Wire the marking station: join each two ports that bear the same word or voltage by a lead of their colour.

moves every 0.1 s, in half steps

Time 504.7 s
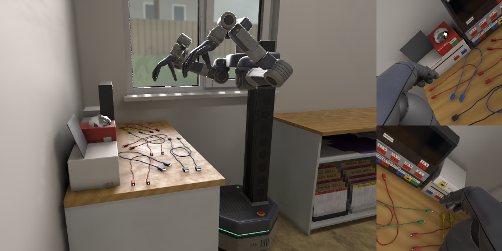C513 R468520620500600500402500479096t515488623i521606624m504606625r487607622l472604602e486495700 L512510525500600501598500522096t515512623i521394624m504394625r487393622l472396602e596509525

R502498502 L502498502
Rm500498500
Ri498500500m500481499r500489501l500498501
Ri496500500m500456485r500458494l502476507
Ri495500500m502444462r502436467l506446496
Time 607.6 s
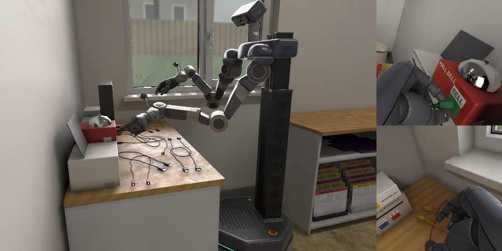C513 R455544656451568446426500568019t515523625i515571625m506543574r490540566l479539559e546563702 L428570523416543466472520594003t515466625i516440626m507456575r490460567l478461560e539569561

Lt503470486i505528486m500500497r500500497l501500497
Lt505461479i508537478m500500497
Lm500500497r500500497l501500497
L500498502504498503500m500500497r500500497l501500497
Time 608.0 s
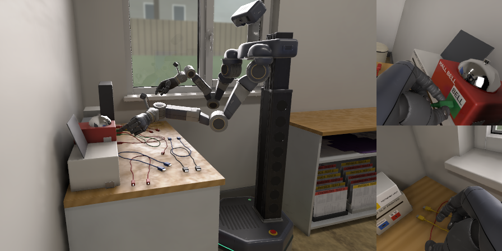C513 R455544656451568446426500568019t515523625i515571625m506543574r490540566l479539559e546563702 L428570523416543466472520594000t516463624i516442625m507456571r490460563l479461557e539569561

L495498503508494503500t505463479i508536478m500500497
L493496505508492503500m500500497r500500497l500500498
L491496505507492505500t505463480m500500497l500500498
L490498499511498506500
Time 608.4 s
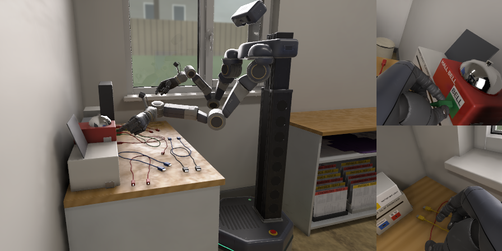C513 R456544656451568446426500568019t515523625i515571625m506543574r490540566l479539559e546563702 L427570523418543463466514593000t515462623i516441625m507456568r490460560l479461554e536566563

L491498495514502504500i508538478m500500497r500499497l500499498
L486496498511498506500
L481494504507492505500
L482496502507494505500m500499498r500499499l500499499
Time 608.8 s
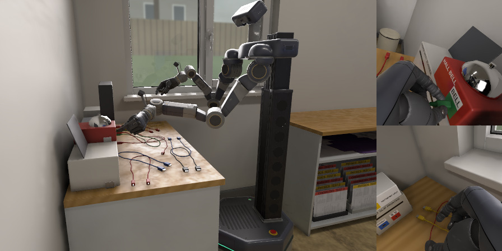C513 R456544656451568446426500568019t515523625i515571625m506543574r490540566l479539559e546563702 L427569523418543463462506592000t512460623i516441626m507456565r490459557l479460552e534564564

L482498498508502503500
L484500496504504503500
Lt510466481m500500499r499499499l500499499
hold
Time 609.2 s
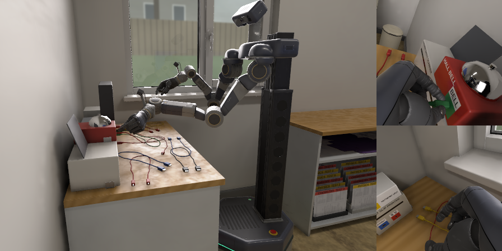C513 R456544657451568446426500568019t515523625i515571625m506543574r490540566l479539559e546563702 L426569523417543464461503592000t510460622i516440626m507455563r490458556l478458551e533563564

hold
L494500497500500500500t509470484i507536480m500500501r500499500l500500501
L502498498t507487495i503519492m500502503r500501504l501502504
L504496501t506509501i500497499m499500506r500502508l501502506
L504494501t505516502i499489500m499501506l501502507
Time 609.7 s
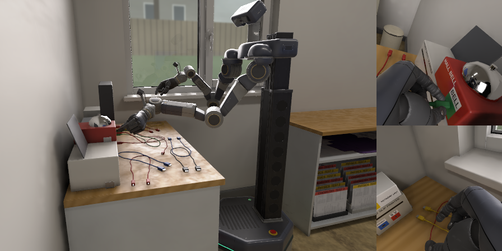C513 R455545656451568446426500568019t515523625i515571625m506543574r490540566l479539559e546563702 L427569523418543464461503592000t511462623i516440625m507456566r490459560l479460554e534564564

L510488503t505518502i499488500m500500505r500500504
L522478505t501512501i499490500m500500502r500500502l500501503
L541464508502504500500t500504500i500497500m500500502r500500502
L559454508503512496500m500500502
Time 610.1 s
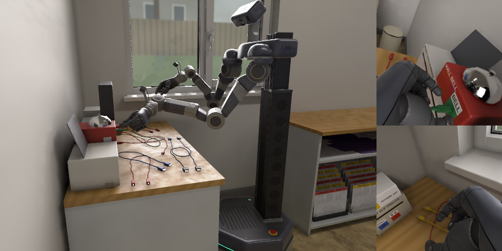C513 R455544657451568446426500568019t515523625i515571625m506543574r490540566l479539559e546563702 L431564525417543465462502593021t515478624i515428625m506456571r490460565l478461559e537567565

L570458501503528490500t500499500m500500502
L576464492504542486500i500501500m500500502
L576464488502548486500m500500502
L574462488500550484500
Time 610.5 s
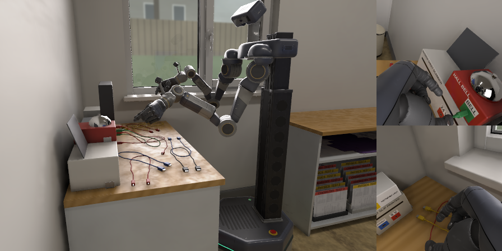C513 R455544656451568446426500568019t515523625i515571625m506543574r490540566l479539559e546563702 L446557525415552490490502599019t515477624i515429625m506457573r490460566l478461559e552576562

L572464488500550484500
L570464489500550484500
L570464491498550484500
L568466493498550484500
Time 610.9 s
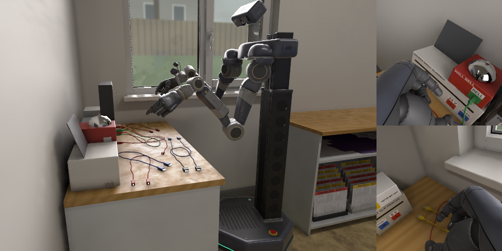C513 R455544656451568446426500568019t515523625i515571625m506543574r490540566l479539559e546563702 L462549524424562520527501596019t515477624i515429625m506457574r490460566l478461559e557578556

L557472496498544488500
L545478498497536492500
L531486498497524494500
L518490498497514495500
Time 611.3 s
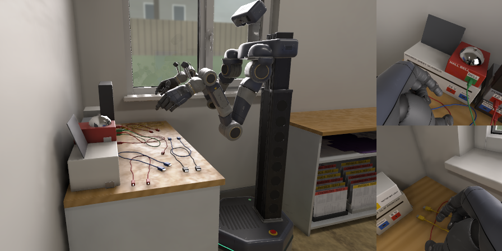C513 R455544656451568446426500568019t515523625i515571625m506543574r490540566l479539559e546563702 L473545524436567538551500586019t515477624i515429625m506457574r490460566l478461559e552577552

L510494499
hold
hold
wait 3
L500500500
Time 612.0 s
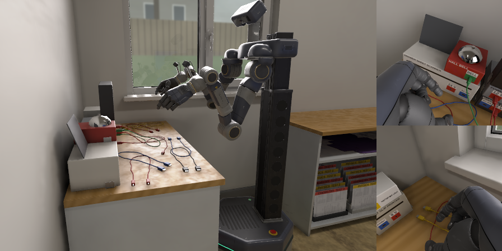C513 R455544656451568446426500568019t515523625i515571625m506543574r490540566l479539559e546563702 L474544524438568539553500585019t515477624i515429625m506457574r490460566l478461559e552576552

hold
L502500500
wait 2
B500500501
B500500509
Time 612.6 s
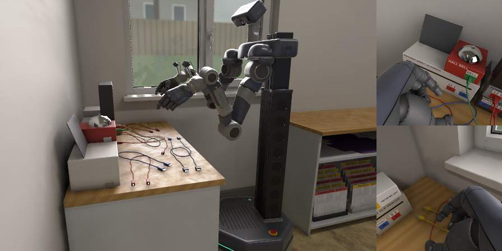C513 R455544656451568446426500567019t515523625i515571625m506543574r490540566l479539559e546563702 L473544524438568539553500585019t515477624i515429625m506457574r490460566l478461559e552576552

B500500524
B500499541
B500499555
B499499563
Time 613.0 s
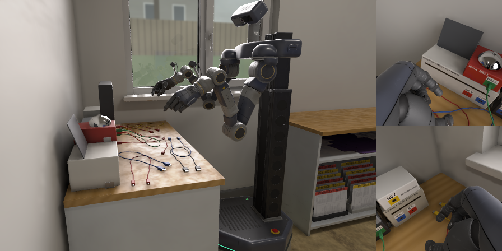C513 R451544641457568441419500559019t515523625i515571625m506543574r490540566l479539559e536563696 L484544511434568531543500590019t515477624i515429625m506457574r490460566l478461559e558576548

B499499566
B500499563
B500500556
B500500544
